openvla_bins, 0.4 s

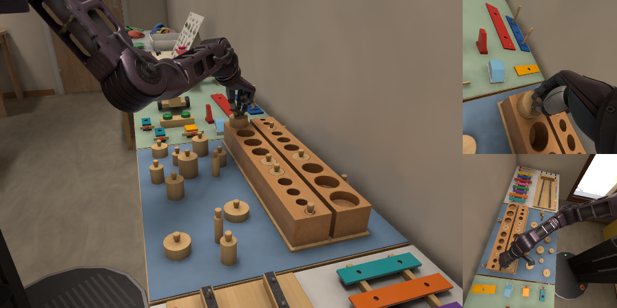R 18 -117 931, 2 89 47, 63 -37 68, 3, tips 12 31 105, 21 46 105, 5 48 105, -8 35 47, -18 35 43. Base. Camera 423, -1 -89 -45

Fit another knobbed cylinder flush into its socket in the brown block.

128 135 132 128 128 128 0 128 128 128 128 128 128 128 128 128 128 128 128 128 128 128 128 128 128
